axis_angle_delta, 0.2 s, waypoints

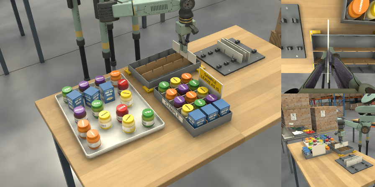R 638 -99 125, 1 0 -100, -31 -95 0, 2. Base. Camera 1416 -1319 1009, -52 58 -63, 77 64 -4

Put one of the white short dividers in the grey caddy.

position: -2.9 -4.9 0.0; rotation: -0.19 0.40 0.90 0.6; gripper: 0.0
base: 0.0 0.0 0.0
